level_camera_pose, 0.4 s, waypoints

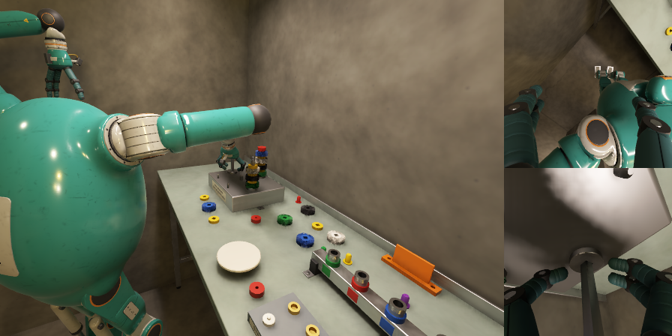R -83 400 1134, 8 89 46, -95 -8 32, 53, tips 0 -36 134, 12 35 134, -12 35 134. L -674 62 927, 0 100 0, 94 0 -35, 126, tips 0 75 145, 12 -74 147, -12 -74 147. Base. Camera 489, 1 33 94, 100 -3 0
R479600534508589546405492532053t500500500i500500500m500500500 L332515482500600500594500465126t500500500i500500500m500500500 B500500500

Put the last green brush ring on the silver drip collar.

R479598533508589546405492532054 L332516482
